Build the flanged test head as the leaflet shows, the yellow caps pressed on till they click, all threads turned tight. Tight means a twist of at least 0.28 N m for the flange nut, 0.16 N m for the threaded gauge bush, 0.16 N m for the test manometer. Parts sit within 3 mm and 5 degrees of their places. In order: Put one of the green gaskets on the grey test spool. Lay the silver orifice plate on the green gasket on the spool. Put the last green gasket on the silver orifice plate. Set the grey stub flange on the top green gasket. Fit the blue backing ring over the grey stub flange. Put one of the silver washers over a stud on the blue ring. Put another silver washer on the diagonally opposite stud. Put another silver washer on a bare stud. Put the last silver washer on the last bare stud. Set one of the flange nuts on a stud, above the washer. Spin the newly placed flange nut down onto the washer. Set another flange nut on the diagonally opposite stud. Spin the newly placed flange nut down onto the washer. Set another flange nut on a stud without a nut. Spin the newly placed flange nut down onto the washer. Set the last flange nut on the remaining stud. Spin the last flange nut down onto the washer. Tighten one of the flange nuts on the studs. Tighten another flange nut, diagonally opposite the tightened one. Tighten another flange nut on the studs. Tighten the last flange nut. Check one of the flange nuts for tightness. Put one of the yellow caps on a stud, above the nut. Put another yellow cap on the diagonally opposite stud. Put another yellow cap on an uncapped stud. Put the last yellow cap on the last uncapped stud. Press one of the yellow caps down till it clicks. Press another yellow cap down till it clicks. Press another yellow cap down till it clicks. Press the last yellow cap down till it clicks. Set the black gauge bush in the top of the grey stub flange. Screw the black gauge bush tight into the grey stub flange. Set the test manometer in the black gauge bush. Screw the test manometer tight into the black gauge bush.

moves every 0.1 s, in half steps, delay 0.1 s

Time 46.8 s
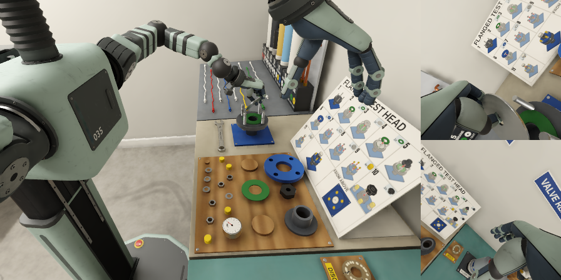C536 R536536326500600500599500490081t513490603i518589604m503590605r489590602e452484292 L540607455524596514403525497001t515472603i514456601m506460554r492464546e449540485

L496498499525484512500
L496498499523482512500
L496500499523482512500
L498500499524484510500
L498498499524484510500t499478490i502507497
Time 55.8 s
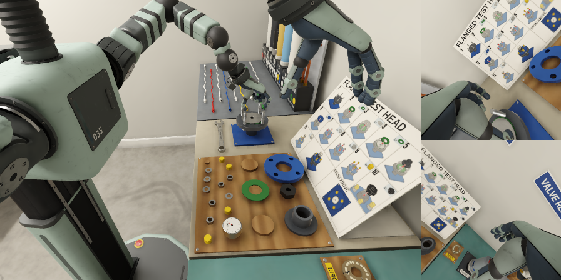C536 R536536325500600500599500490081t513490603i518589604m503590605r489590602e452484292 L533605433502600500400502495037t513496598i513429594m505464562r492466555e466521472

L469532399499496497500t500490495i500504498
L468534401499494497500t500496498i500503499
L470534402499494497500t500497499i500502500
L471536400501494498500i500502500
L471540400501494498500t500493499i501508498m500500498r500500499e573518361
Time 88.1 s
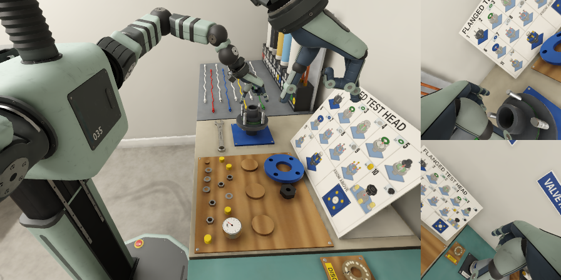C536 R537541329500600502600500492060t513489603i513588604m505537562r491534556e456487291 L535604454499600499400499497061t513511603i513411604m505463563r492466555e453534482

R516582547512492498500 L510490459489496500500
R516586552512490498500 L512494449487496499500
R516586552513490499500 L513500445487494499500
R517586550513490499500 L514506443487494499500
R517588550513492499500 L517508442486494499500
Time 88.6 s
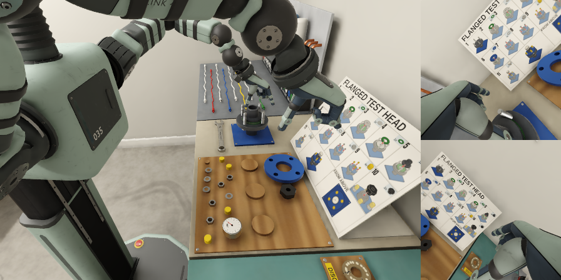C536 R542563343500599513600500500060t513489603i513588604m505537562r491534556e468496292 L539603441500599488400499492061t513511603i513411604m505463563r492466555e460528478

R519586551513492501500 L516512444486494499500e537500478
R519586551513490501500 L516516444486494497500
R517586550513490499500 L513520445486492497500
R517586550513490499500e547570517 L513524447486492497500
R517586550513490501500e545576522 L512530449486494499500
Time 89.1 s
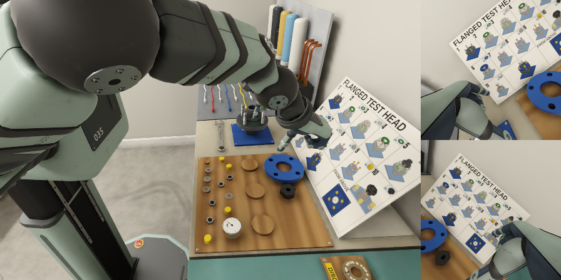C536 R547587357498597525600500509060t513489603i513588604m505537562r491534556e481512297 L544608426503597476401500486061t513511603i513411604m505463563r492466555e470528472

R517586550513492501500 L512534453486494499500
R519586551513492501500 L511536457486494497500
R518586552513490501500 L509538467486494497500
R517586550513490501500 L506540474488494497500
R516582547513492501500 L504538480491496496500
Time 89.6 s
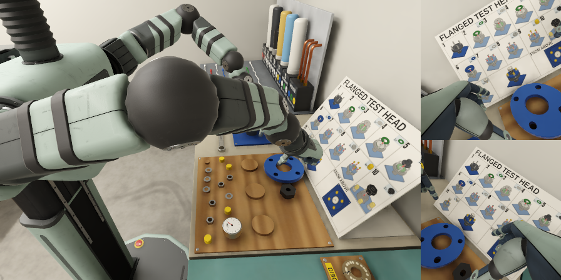C536 R553610372494594535598500517060t513489603i513588604m505537562r491534556e489533306 L548618415507593464402500480061t513511603i513411604m505463563r492466555e478534467

R515572543511494500500 L501532486493496497500
R511556532508494501500 L497526490494496500500
R504536521 L498518495494498498500
R501516507503498499500 L499510497
hold
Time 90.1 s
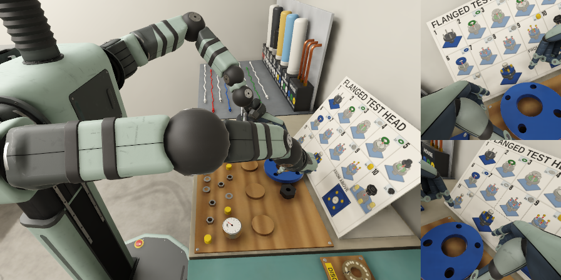C536 R556626381490591541597500523060t513489603i513588604m505537562r491534556e490547314 L549626413510591459403500477061t513511603i513411604m505463563r492466555e480538466

hold
hold
hold
hold
R496496499
R494496498
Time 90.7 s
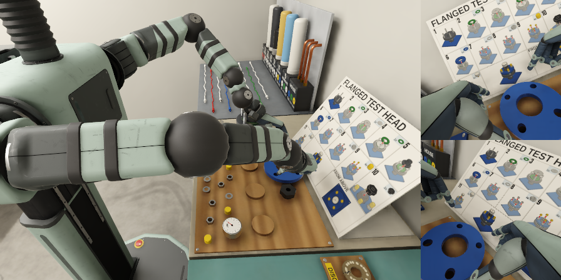C536 R556626381491591541597500523060t513489603i513588604m505537562r491534556e490547313 L549626413510591459403500477061t513511603i513411604m505463563r492466555e480538466

hold
hold
R497500497 L497500497
R498514499 L498514495
R498530499 L499532491
R497536501 L502540490
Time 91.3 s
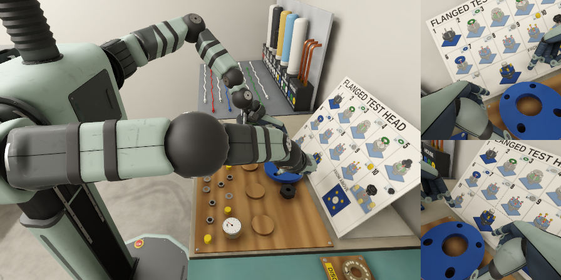C536 R556628381491591541597500523060t513489603i513588604m505537562r491534556e490550314 L549628412510591459403500477061t513511603i513411604m505463563r492466555e481540464

R497536501 L502540490
R496530505 L500532489
R495522507 L498524488500500500500
R495510507 L500512489
R494502509500502500500 L500504489
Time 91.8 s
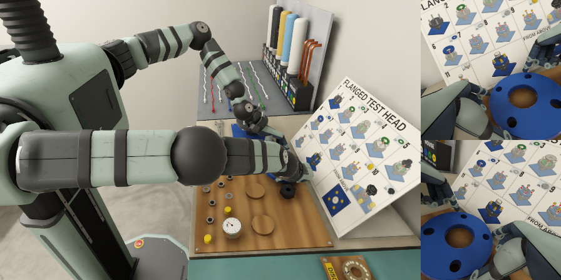C536 R556636382491591541597500523060t513489603i513588604m505537562r491534556e489556317 L550637410510591459403500477061t513511603i513411604m505463563r492466555e485545460

R494498510 L501498487
R494498510 L501496487
R494498510 L501496486
R493498512i501501500 L500498485
Rt503501501 L499498487t503498501
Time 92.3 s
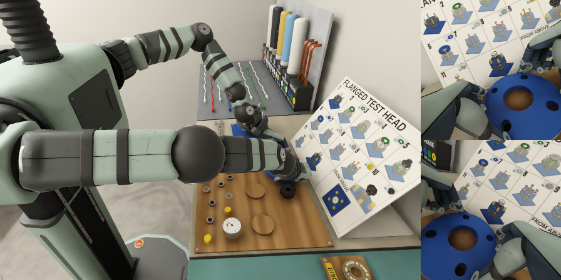C536 R556636385491591541598500522062t510488603i511589604m505537562r491534556e489556319 L551638407510591459403500477063t510512602i511410603m505463563r492466555e487545459

Lt504497501i502502501
R493498506502498501500t506503502i503500501 L499496491t505496501i503502501
Ri503499501 Lt506496502
Rt507505502 Lt507496502i504503502
Rt507505502i503498501 Lt507496502i504504502
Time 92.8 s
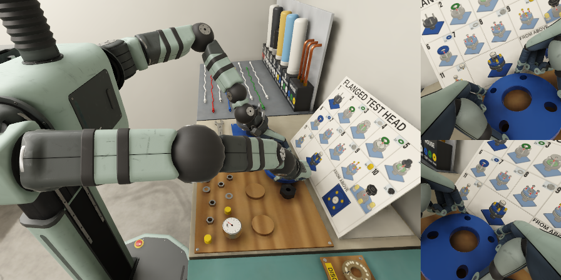C536 R556636385491591541598500522064t509487602i512591603m505537562r491534556e489556319 L551638407510591459403500477064t510512602i511409603m505463563r492466555e487545458

Rt508505502 Lt507495502
Rt508505502i503496502 Lt507495502i503505502
R493496508t509505502 L497494490t507495502i503505502
R493492508t509506502 L497492490t508494502i503505502
R491490507502502501500i503495502 L499490491498504499500i503505502
R491490507502506501500t509507503 L502490490498508499500
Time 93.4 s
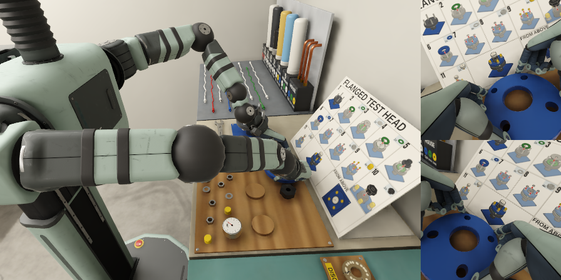C536 R556636385491591541598500522064t511487602i512591603m505537562r491534556e489556319 L551637407510591459403500477063t511513602i512410603m505463563r492466555e487544459

R488490508501512498500t509507503i503495502 L504490489498514499500t508492503i503505502
R486490507501518498500i503495502 L504488489500520500500e500502500
R484488507502522501500t510508503 L506486490500524500500t508491503
R484488509502524501500t510509503 L506488490498524499500t509491503
R486488509503524499500t510509503 L506488490498524499500t509490503i503506502
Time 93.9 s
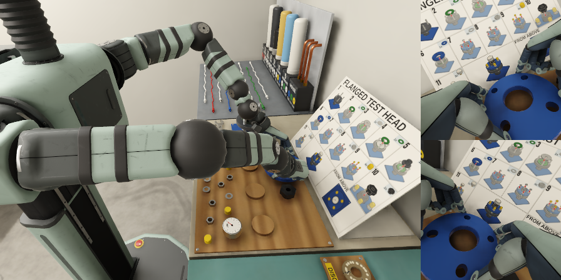C536 R554634384497591541600500507063t512487602i513590603m505537562r491534556e489552318 L552636408504591459400500492063t511513602i513410604m505463563r492466555e486544460

R486488509503524499500t510509503i503494502e498502506 L505488487497526501500t509490503
R486486507503524499500t510510503 L506486485497526501500t509490503i503506502
R486488509503522499500 L503488486498524499500t509489503
R489488511501518498500 L501490486500520500500
R491490512502512501500t510511503i503493502 L499492487500514500500t509489503i503507502
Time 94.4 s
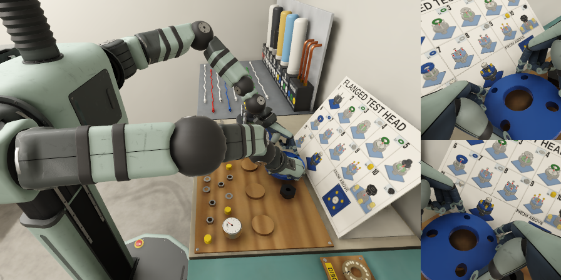C536 R552633384506591542599500487063t512488603i513590603m505537562r491534556e489551319 L555634408495591458401500513063t512512603i513410603m505463563r492466555e487543458

R494492509502508501500 L497494486497508501500t510489503
L495496485497504501500t510488503
Rt510511503
Rt510512503i502492502
Ri502491503 Lt510487503i503508502
Ri502489503 Lt510488503
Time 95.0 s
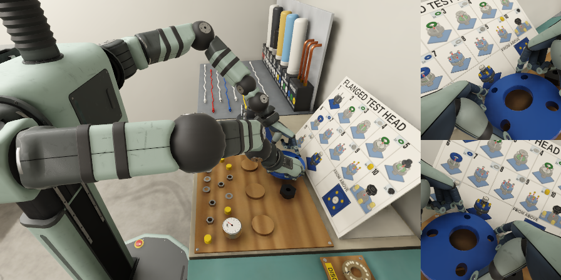C536 R551632384507591541598501482063t512488603i513590603m505537562r491534556e489551320 L555633408493591459401500517062t512512603i513410603m505463563r492466555e487543458

Ri502488504
Rt510513504i502486504 Lt510489503
Ri502485504 Lt510490502i503508502
Lt510491502i503508502
Lt510491502
Rt511516504 L494494487t510492502i503507502
Li503506502
Rt511517505 Lt510494501
Li503505501
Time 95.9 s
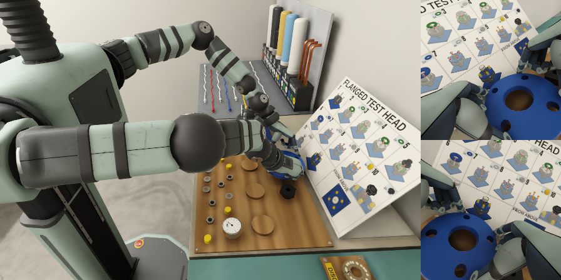C536 R551632384507591541598501482063t512487602i513588604m505537562r491534556e489551320 L555633408493591459401500517063t513513602i513411604m505463563r492466555e487543458

Lt509494501i503505501
Rt511518505 Li503505501
Lt508495501i503505501
Rt511519505 Lt507495501i503504501
Lt506495501
R500482511t510519505 L496484488t505494501
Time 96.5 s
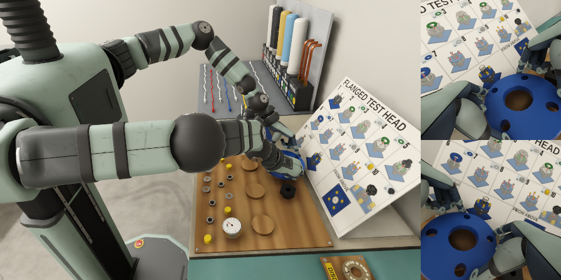C536 R551632384507591541598501482062t513488602i513588604m505537562r491534556e489551320 L555633408493591459401500517063t511512602i513410603m505463563r492466555e487543458

R504468510t510519505 L500470489t503494500i502504501
R506456511t510520505 L504458491t502494501
R507450509 L504452491t506495501
R510448508t508520504i503486503 L506450491t506495501
R510448508 L506450491t508495502i503504501
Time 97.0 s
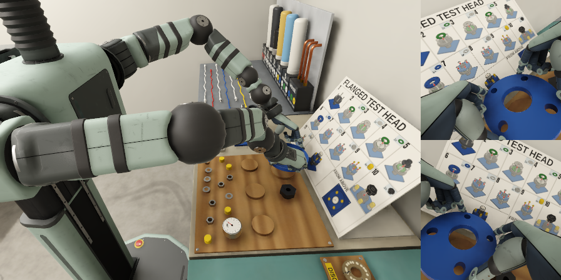C536 R553623385507591541598500482061t515489603i513588604m505537562r491534556e489545320 L558624408493591459401500517063t509512601i512409603m505463563r492466555e486538459

R512448509t507520504 L506450491t508495502
R510446508 L506450491500504500500t507495501i504504501
R510446508 L505450493t506494502i504504501
R510448506t507520503 L505448493
R510452508t506520504 L505452493t507495501
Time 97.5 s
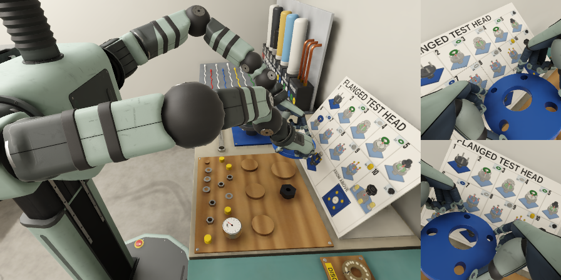C536 R557610386507591541598501482061t514489603i513589604m505537562r491534556e489538320 L561611409493591459402500517063t510512601i512409603m505463563r492466555e484531459

R508454507 L505458493t505495501
R504468506 L501472492t506495501
R500484504t506520504 L496484490t505495502
Ri501486504 Lt502495501i503504501
R498494506t505520504 Lt505496501
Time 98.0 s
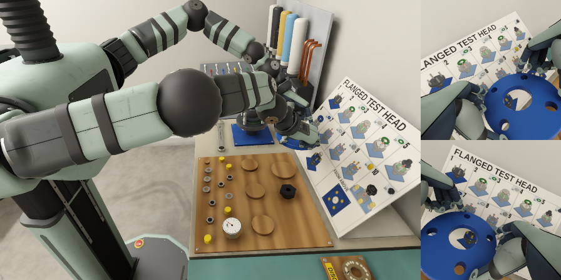C536 R558605386507591541598501482061t514489603i513589604m505537562r491534556e488535321 L562606409493591459402500517063t511512601i513409603m505463563r492466555e483528459

hold
Ri502485503 Li503505501
hold
Lt504495501
Rt506519504 Lt505496501
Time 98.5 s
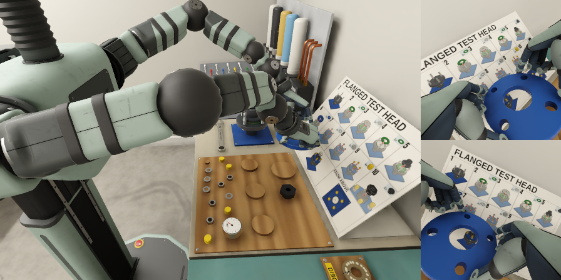C536 R558605386507591541598501482060t513490603i513589603m505537562r491534556e488535321 L562606409493591459402500517062t511511601i513409603m505463563r492466555e483528459

hold
Lt502496501
Lt506496501
Lt505496501
Li503505502
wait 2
Rt506518504
Lt504496501
Lt506496501i503506502
Lt505496501
Lt502496501
Lt505496502 B500500504
Lt504496501 B500500515
Lt506495502 B500500532
Rt506518504 Lt505495501i502505501 B500500548
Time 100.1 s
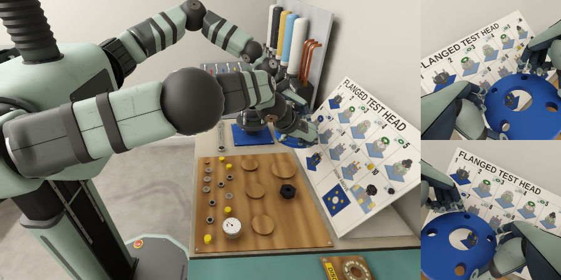C536 R557605392505591542599501486061t513489603i513589603m505537562r491534556e490535325 L560606416495591459401500513063t511512601i513409603m505463563r492466555e479528462

Lt504494501 B500500560
Lt505495501 B500500567
Rt506517503 Lt502495501 B500500569
L496496488t506496501i503505501 B500500568
R497494501503502499500 Lt504495501i503505501 B500500562
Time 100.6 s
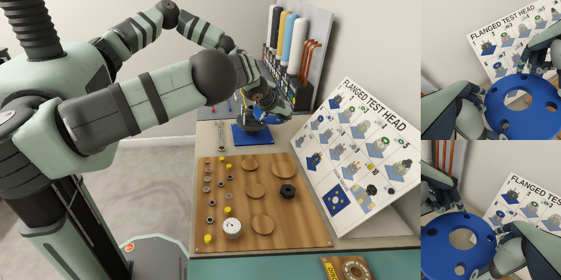C536 R545605429495591541599501510061t513489603i513589603m505537562r491534556e497535346 L543606452505591458401500489062t510511601i512409603m505463563r492466555e453528477

Lt506496501 B500500551
R497494503503500499500 B500500536
Rt506517504 Lt504496501 B500500520
Lt505496501i503504501
Li503504501
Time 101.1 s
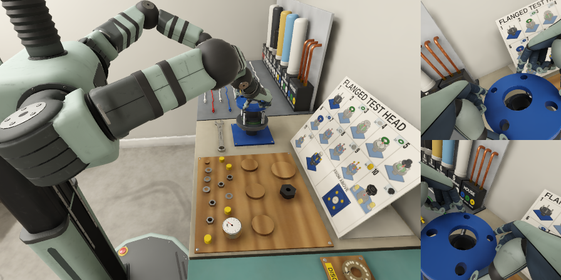C536 R537605445491591541598500522061t513489603i513588604m505537562r491534556e498535357 L531606468510591459403500477062t511511601i512409603m505463563r492466555e439528482

Lt502495501
R494496504i503486504 Lt505496501
hold
Lt505496501i504505501
hold
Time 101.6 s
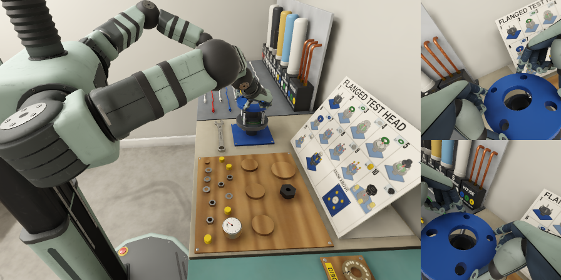C536 R537605444491591541598500521061t513489603i513589604m505537562r491534556e498535357 L532606468510591459403500477062t511511601i513409603m505463563r492466555e440528482

Lt506496501
Lt505496501
Lt504496501
Ri502486503 Lt505496501
hold
Lt502495501
Lt505496501
Lt505496501
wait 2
Lt504496501
Lt506496501
Lt505496501
Lt502495501i503505501
Rt506517504
Lt504496501
Lt505496501
